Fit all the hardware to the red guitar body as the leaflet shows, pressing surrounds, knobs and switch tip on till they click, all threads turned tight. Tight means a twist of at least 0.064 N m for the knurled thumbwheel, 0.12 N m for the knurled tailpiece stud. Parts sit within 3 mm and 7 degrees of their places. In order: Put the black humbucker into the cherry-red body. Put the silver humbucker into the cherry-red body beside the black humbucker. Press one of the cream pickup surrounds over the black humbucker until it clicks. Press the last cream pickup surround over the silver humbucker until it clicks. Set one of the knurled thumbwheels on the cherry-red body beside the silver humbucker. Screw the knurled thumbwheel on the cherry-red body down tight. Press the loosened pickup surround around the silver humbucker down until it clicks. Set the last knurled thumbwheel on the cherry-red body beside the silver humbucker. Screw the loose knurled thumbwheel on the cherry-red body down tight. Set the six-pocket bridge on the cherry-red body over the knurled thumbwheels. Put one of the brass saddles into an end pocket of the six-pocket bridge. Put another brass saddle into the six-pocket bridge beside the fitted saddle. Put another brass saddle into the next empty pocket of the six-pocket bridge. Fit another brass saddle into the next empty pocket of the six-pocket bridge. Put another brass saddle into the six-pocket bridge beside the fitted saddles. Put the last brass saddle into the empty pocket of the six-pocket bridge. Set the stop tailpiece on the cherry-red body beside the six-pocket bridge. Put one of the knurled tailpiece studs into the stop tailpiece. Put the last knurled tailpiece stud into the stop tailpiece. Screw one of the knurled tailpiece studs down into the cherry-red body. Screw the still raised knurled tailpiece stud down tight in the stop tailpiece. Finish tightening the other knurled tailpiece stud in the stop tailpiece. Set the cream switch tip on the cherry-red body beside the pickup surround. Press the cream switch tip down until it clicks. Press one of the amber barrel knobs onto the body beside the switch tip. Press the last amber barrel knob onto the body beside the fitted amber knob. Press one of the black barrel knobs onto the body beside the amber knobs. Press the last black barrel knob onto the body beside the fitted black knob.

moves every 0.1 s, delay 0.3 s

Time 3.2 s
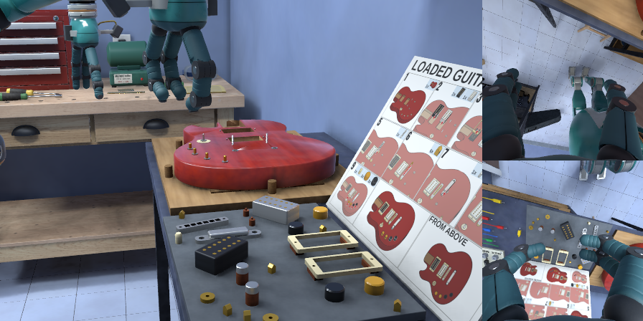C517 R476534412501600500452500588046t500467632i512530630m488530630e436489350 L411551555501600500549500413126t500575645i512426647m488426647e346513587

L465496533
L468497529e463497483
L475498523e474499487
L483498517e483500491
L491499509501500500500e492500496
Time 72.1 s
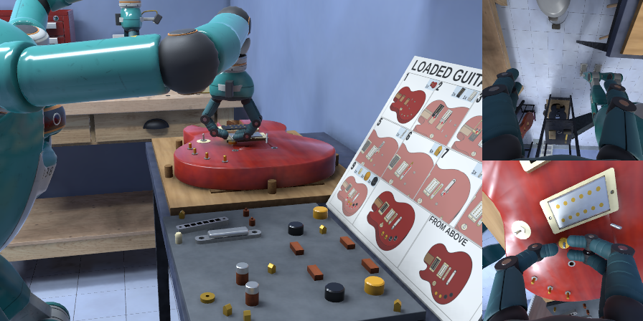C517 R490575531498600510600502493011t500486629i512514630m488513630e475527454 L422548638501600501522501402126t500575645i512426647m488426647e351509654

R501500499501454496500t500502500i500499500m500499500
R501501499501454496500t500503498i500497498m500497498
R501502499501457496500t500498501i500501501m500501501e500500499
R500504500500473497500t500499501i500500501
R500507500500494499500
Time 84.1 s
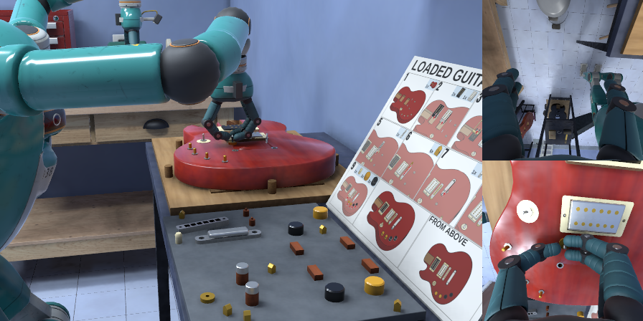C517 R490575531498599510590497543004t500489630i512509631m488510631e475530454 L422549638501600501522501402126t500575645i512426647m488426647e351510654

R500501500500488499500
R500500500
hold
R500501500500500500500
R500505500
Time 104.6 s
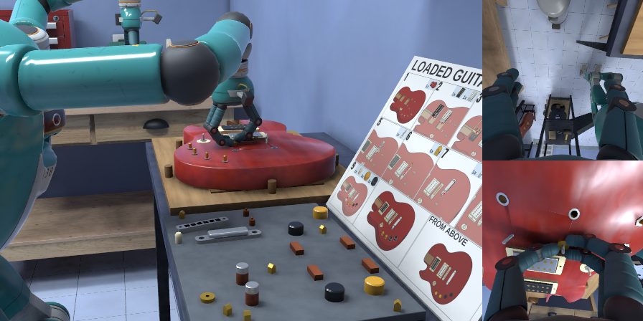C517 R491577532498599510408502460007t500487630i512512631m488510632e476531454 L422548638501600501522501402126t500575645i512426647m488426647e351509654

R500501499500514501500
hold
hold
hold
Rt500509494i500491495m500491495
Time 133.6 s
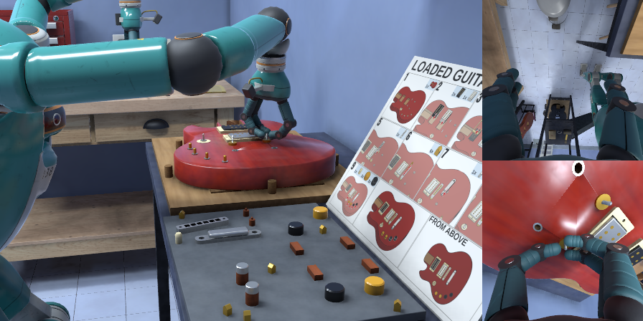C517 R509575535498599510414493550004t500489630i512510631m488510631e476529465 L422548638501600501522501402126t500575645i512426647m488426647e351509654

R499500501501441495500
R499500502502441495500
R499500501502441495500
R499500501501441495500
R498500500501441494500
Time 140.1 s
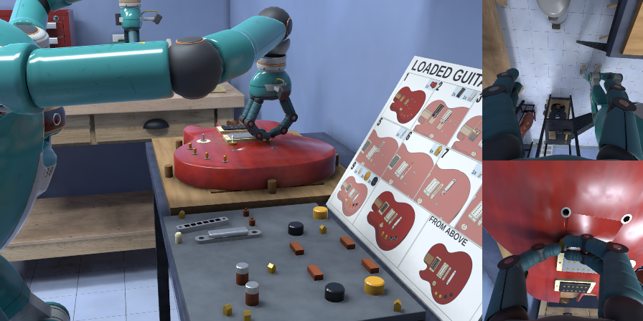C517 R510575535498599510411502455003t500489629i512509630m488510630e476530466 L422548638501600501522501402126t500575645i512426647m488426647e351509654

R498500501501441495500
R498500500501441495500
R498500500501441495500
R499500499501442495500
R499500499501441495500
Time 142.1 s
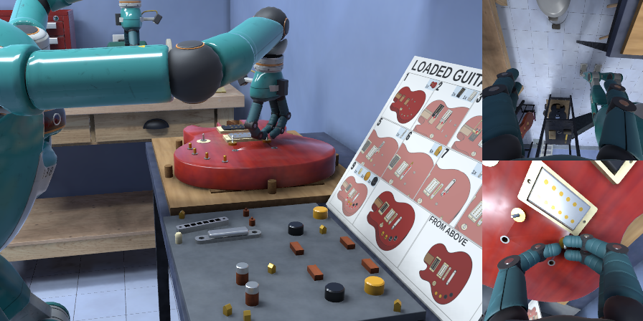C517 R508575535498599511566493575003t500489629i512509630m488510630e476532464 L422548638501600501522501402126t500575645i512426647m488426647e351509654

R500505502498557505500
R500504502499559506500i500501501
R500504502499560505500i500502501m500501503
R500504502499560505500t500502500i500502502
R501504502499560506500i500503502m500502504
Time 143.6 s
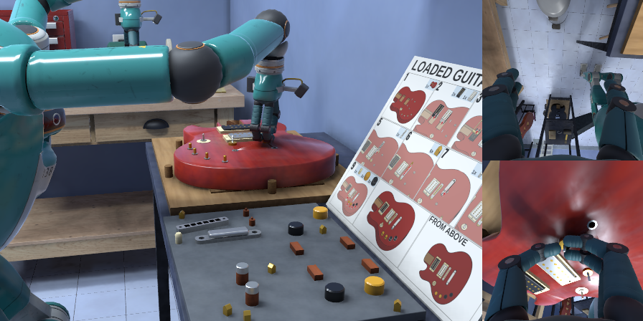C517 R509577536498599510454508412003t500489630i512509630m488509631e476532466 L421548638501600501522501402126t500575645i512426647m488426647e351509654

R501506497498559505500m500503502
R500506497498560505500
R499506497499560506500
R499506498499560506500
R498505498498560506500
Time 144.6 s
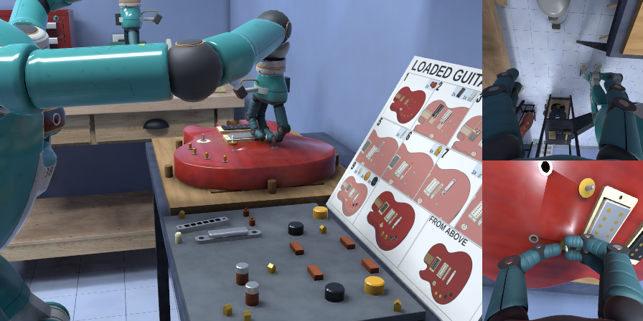C517 R509577534498599510457490590003t500490629i512510631m488510631e476531464 L422548638501600501522501402126t500575645i512426647m488426647e351509654

R500496501499509501500m500501502
R501496501500478499500m500501501
R501497500501454496500t500499500i500499499m500499499
R501499500501444495500i500498497
R501500500501442495500i500497498
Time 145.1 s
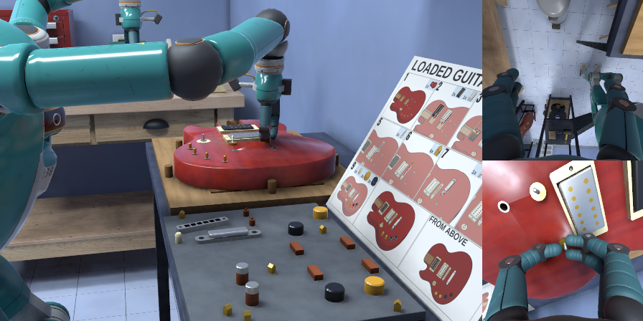C517 R509576535498599510513490599004t500491629i512512633m488511632e476531464 L422549638501600501522501402126t500575645i512426647m488426647e351509654

R501500501501441495500i500498499m500499499
R501500501501441495500
R501500502501441495500
R501500502501441495500
R500500502502441495500
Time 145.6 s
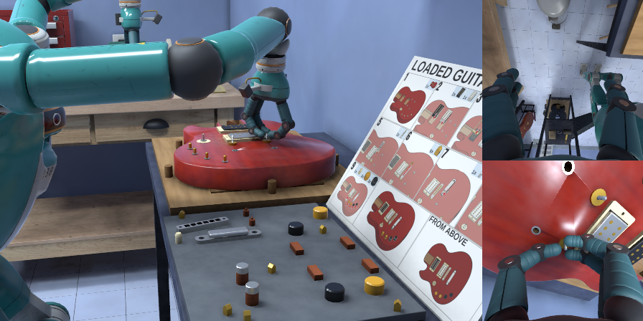C517 R509575535498599510420492560003t500490629i512510631m488510631e476531464 L422548638501600501522501402126t500575645i512426647m488426647e351509654

R500500502502441495500
R499500501501441495500
R499500501501441494500
R499500501501441494500
R499500501501441495500
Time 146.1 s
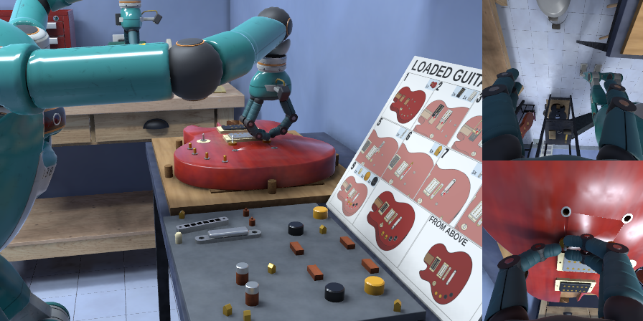C517 R510575536498599510411502455003t500490629i512509631m488510631e476531466 L422548638501600501522501402126t500575645i512426647m488426647e351509654

R498500501501441495500
R498500500501441495500
R499501499501441495500
R499501499501441495500
R499500499501441495500
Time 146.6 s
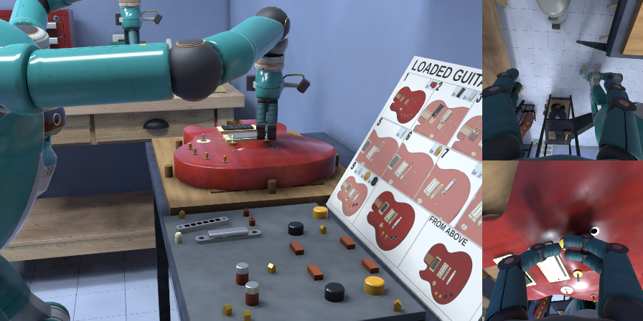C517 R509575536498599510500510401003t500490629i512509631m488510631e476531466 L422548638501600501522501402126t500575645i512426647m488426647e351509654

R499500499501441495500
R499500499501441495500
R499500498501441495500
R500500498501441495500
R501501498501441496500
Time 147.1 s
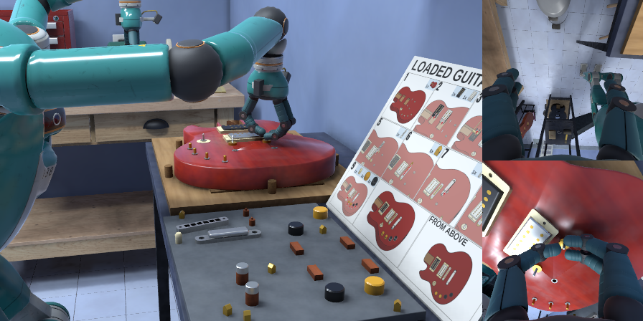C517 R508575536498599510590506456003t500490629i512509631m488510631e476532465 L422548638501600501522501402126t500575645i512426647m488426647e351509654

R501501498501441496500
R500500499501445495500
R500500500501466497500
R500500500501488499500
R500500500500498500500
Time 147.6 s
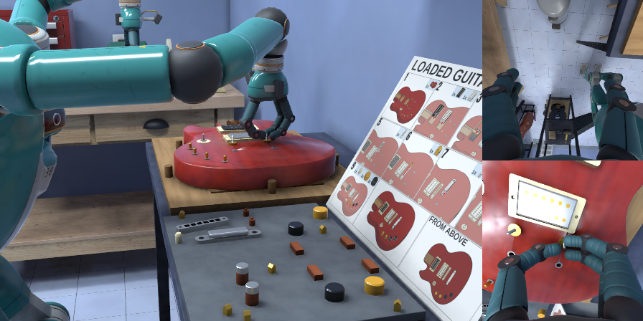C517 R508576535498599510580496560003t500490629i512509631m488510631e476532465 L422548638501600501522501402126t500575645i512426647m488426647e351509654

hold
R500501500
R500506500
R500510500500504500500
R500507501500524502500
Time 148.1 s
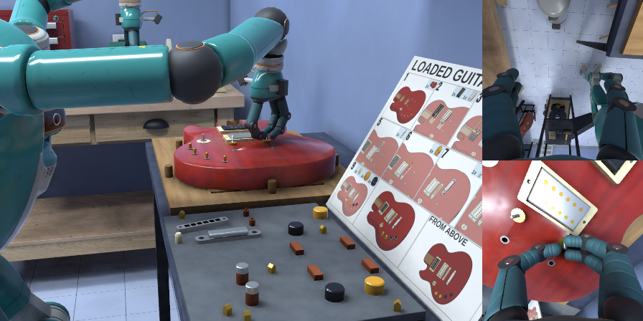C517 R508575535498599510566494575003t500490629i512509631m488510631e476532464 L422548638501600501522501402126t500575645i512426647m488426647e351509654

R499505501499547505500t500500501
R499505501499558506500i500501500
R500505501499559506500t500499502
R500505501499559506500m500500502
R500505501498560506500
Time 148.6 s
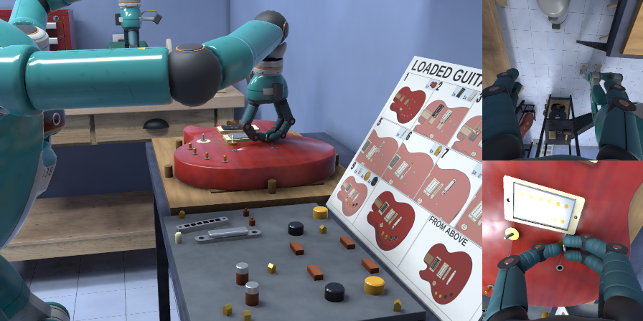C517 R508577535498599510593498538002t500490628i512509630m488510629e476533464 L422548638501600501522501402126t500575645i512426647m488426647e351509654

R501505502498560505500t500499502
R501505502498560505500m500500503
R501505501499560505500t500499502i500501501m500501503
R501505501499560506500
R502505501499559506500
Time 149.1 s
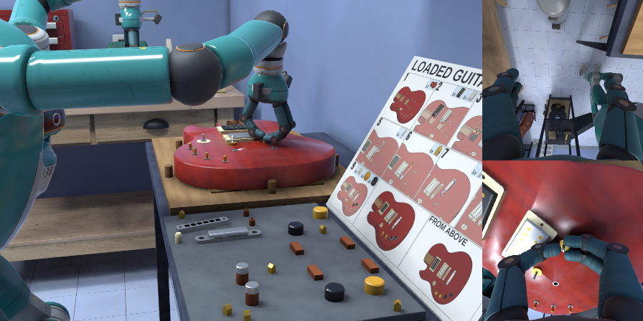C517 R508577536498599510575508435002t500489629i512509630m488509630e476533465 L422548638501600501522501402126t500575645i512426647m488426647e351509654

R502505501499560505500
R502505501499560505500i500502502
R502505500499560505500m500502503
R502505499499560506500m500502502
R502506499499560506500
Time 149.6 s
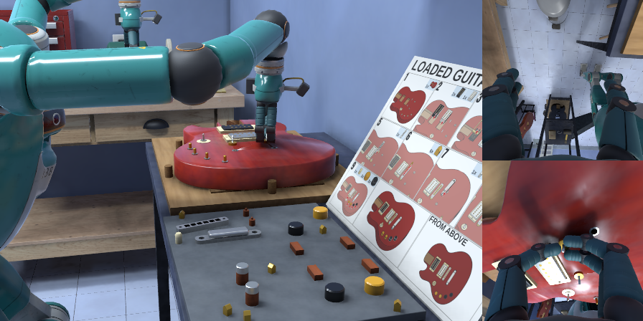C517 R509577536498599510474510404002t500489630i512509630m488509631e476533466 L421548638501600501522501402126t500575645i512426647m488426647e351509654

R502506499498560506500
R502506498498560506500
R501506498499560505500
R500506498499560505500m500501501
R500506498499560506500t500498502e500500497
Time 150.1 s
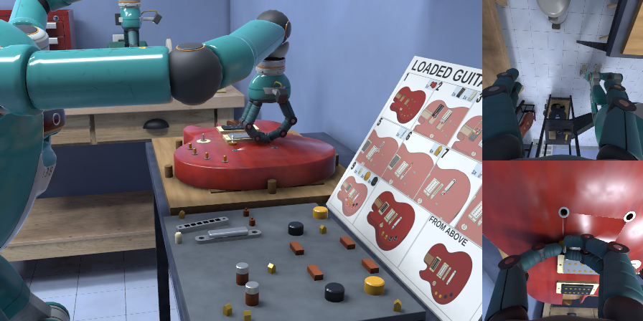C517 R509577536498599510402500480003t500490629i512510630m488510631e476533466 L421548638501600501522501402126t500575645i512426647m488426647e351509654

R500506498499560506500e500498497
R499506498498560506500
R499506499498560506500m500500501
R499506499499559506500t500497503i500501502m500500501
R499505499499556505500m500500501
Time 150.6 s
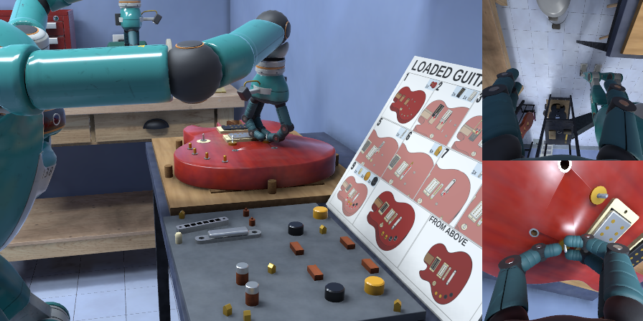C517 R509577535499599511439491578003t500490629i512510631m488510631e476532464 L421548638501600501522501402126t500575645i512426647m488426647e351509654

R499500499499536504500m500501500
R500496499499509502500m500501500
R501496500500478498500t500497502i500501500m500500499
R501497501501454496500t500500499i500499499
R501499501501443495500t500501498i500499498
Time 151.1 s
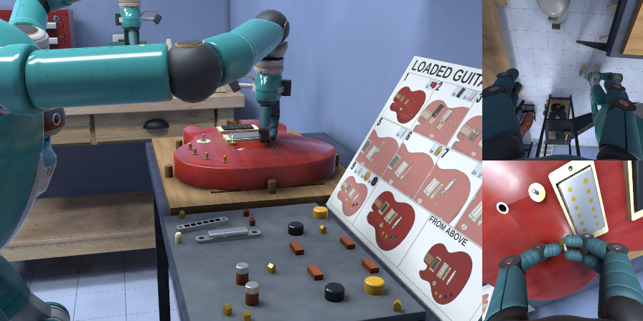C517 R509576534498599510519490598004t500489630i512510632m488510631e476531464 L422549638501600501522501402126t500575645i512426647m488426647e351509654

R501500501501441495500t500502498m500499500
R501500501501441495500
R501500501501441495500
R501500501502441495500
R501500501501441495500
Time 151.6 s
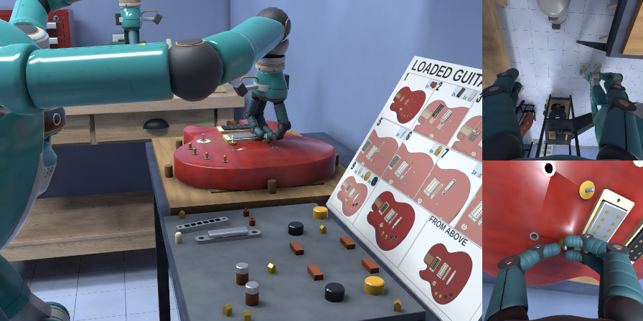C517 R509576535498599510435491576004t500489630i512509631m488510630e476531465 L422548638501600501522501402126t500575645i512426647m488426647e351509654

R501500501501441495500
R500500502501441495500
R499500502501441495500
R499500501501441495500
R499500501501441495500
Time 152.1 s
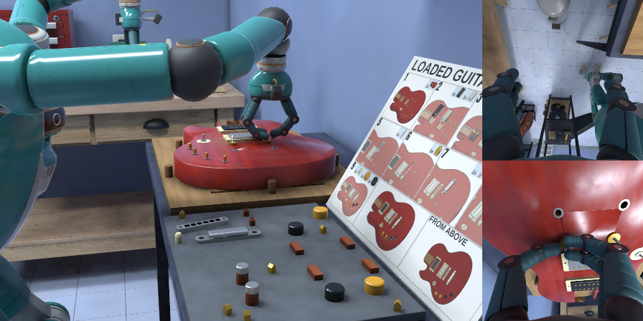C517 R510575535498599510403500476003t500489630i512509630m488509631e476531465 L422548638501600501522501402126t500575645i512426647m488426647e351509654

R498501501501441495500
R498501501502441495500
R498500500502441495500
R499500499501441495500
R499500499501441495500
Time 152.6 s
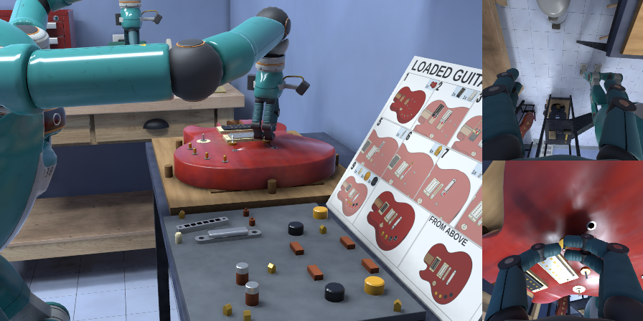C517 R509575536498599510479509403003t500489630i512509630m488509631e476531466 L422548638501600501522501402126t500575645i512426647m488426647e351509654

R499500499501442495500
R499500499501442495500
R499501499501441495500
R499501498502441495500
R500500498502441495500
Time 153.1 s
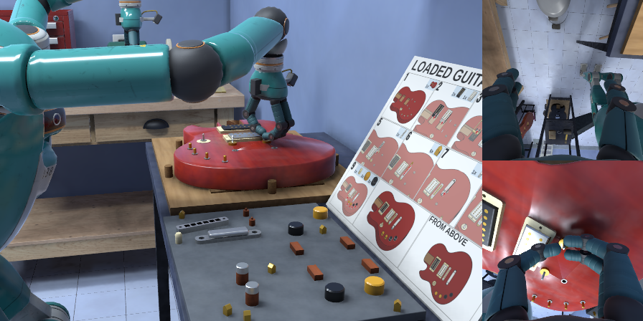C517 R508575536498599510578508437003t500489630i512509630m488509631e476532465 L422548638501600501522501402126t500575645i512426647m488426647e351509654

R501500498501441495500
R501500499501441495500
R501500499501445495500
R500500499501466497500
R500500500500488499500
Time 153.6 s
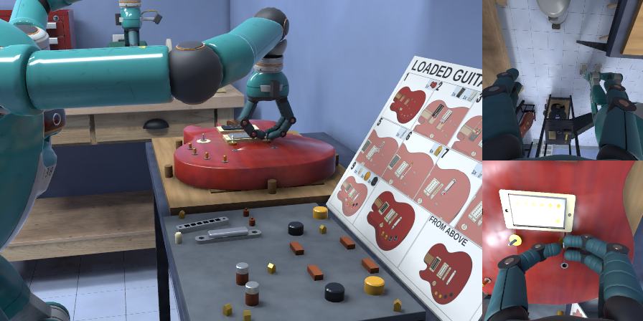C517 R508576535498599510591498542003t500489630i512509630m488509631e476532464 L422548638501600501522501402126t500575645i512426647m488426647e351509654

R500500500500498500500
hold
R500501500
R500506500
R500510500500504500500
R500507501499524502500
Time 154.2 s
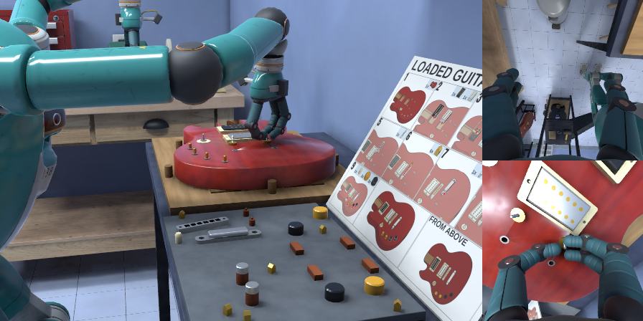C517 R508576535498599510566494575003t500489630i512509630m488509631e476532464 L422548638501600501522501402126t500575645i512426647m488426647e351509654

R499505501499547505500
R499505501499558506500
R500505502499559505500t500499502
R500505502498559505500m500501502
R500504502499560506500
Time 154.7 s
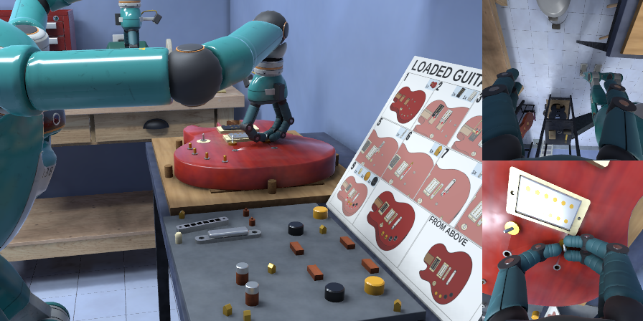C517 R508577535498599510588497548002t500490628i512509630m488509629e476533464 L422548638501600501522501402126t500575645i512426647m488426647e351509654

R501504502499560506500t500499502
R501505502499560506500t500499502m500501503
R501504502499560505500i500501501
R502504501499560505500t500499502m500502503
R502505501499559505500
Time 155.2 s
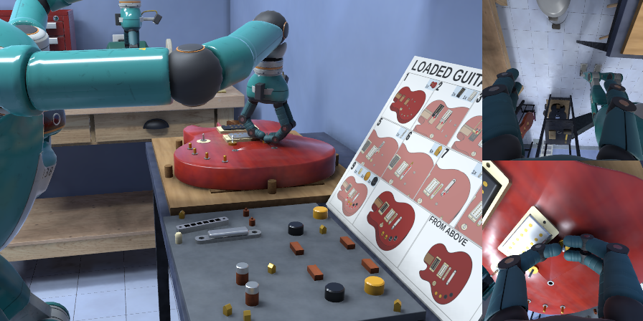C517 R508577535498599510582507443002t500490629i512509630m488509629e476533465 L422548638501600501522501402126t500575645i512426647m488426647e351509654

R502505501499559506500i500501502
R502505501499560506500t500498502
R502505500498560506500m500502503
R502505500498560505500i500502502
R502506499499560505500m500502502
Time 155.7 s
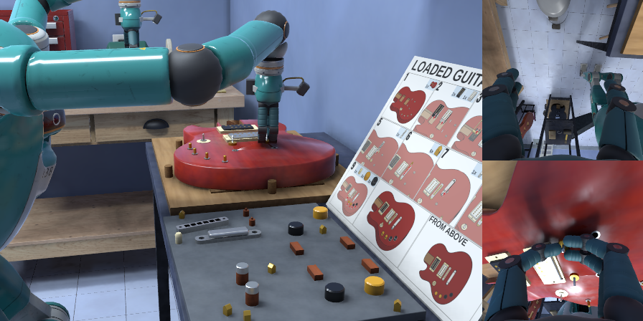C517 R509577536498599511486510402002t500490629i512509630m488509630e476533465 L421548638501600501522501402126t500575645i512426647m488426647e351509654

R502506499499560505500
R501506499499560506500
R501506499499560506500
R500506498498560506500i500503502m500500501
R499506497498560506500
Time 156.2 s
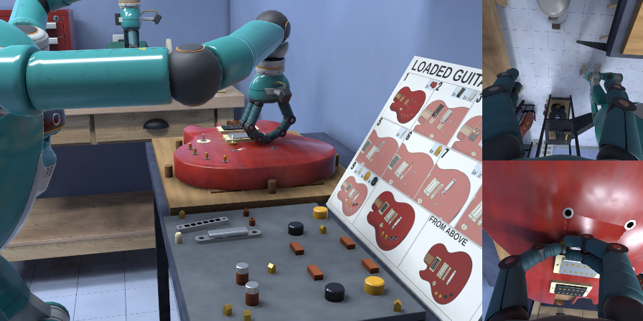C517 R509577535499599511405502469003t500490630i512509630m488511632e476533465 L421548638501600501522501402126t500575645i512426647m488426647e351509654

R499506498499560506500m500499500
R499506499499560506500t500500499m500499500
R499505499498560506500
R499505499498560506500t500501498
R499505499498556505500i500504502m500498501
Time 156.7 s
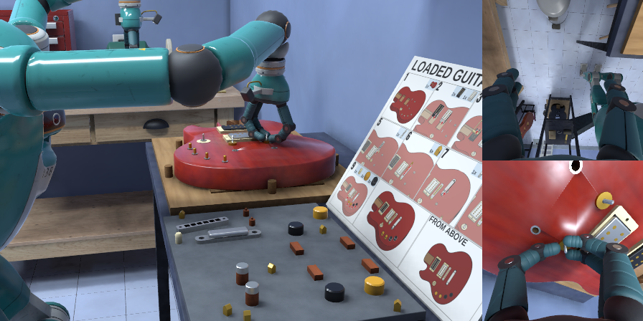C517 R509577535498599511430491571005t500488631i512509630m488511631e476533464 L422548638501600501522501402126t500575645i512426647m488426647e351509654

R500505499499535503500t500502499
R500505499499513502500t500502499
Ri500503502
Rt500502499m500498501
R500504499t500497499i500508502m500503502
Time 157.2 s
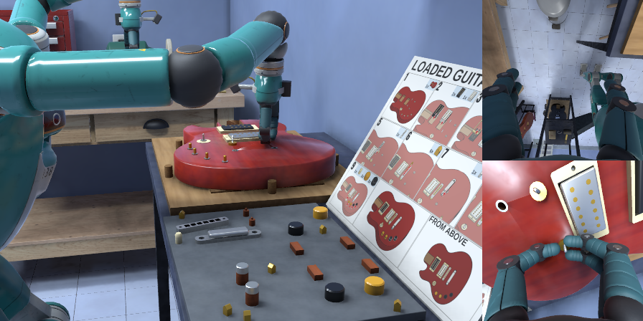C517 R509577535499599511518490598005t500488630i512510630m488510630e476534464 L422548638501600501522501402126t500575645i512426647m488426647e351509654

R500501500t500492499i500513501m500508501
R500497500500501500500i500514501m500510501
R500495500t500495500i500511501m500509501
R500495500499497500500i500507501m500503500
R500497501498479499500i500501500m500499499
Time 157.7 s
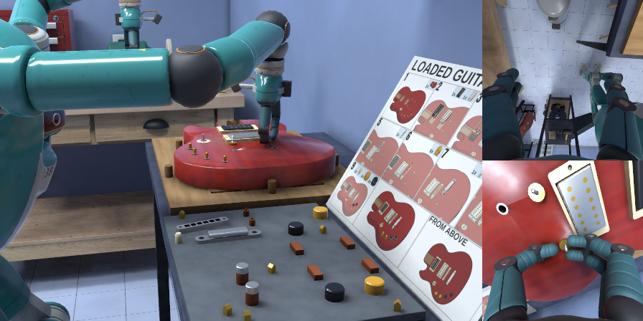C517 R509577534498599510520490597015t500484629i512516631m488514631e476534464 L422548638501600501522501402126t500575645i512426647m488426647e351509654

R500499502497459499500i500495499
R501500501497449498500i500494499
R500500501498446498500
R500500501499445497500
R500500501499444496500
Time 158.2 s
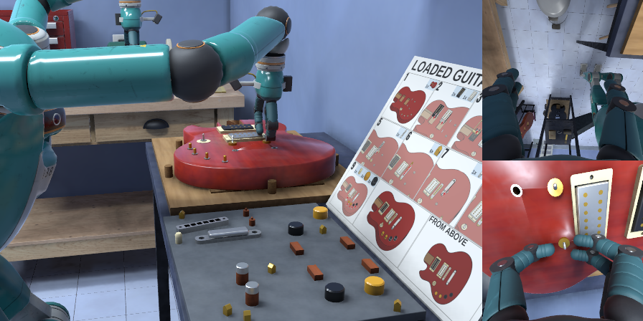C517 R509575535496600506480493598023t500480629i512522631m488519631e476532467 L422548638501600501522501402126t500575645i512426647m488426647e351509654

R500501501500445496500i500499500
R500500501501445497500
R500500500502445497500
R500500500502445498500
R501501500503445498500
